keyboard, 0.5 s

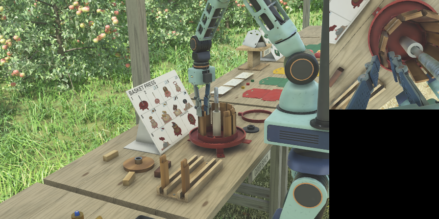R 126 538 1613, 0 100 0, 87 0 49, 24. Base. Camera 1509, -2 31 95, 100 6 0

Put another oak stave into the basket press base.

> a3 r21 s6 q2
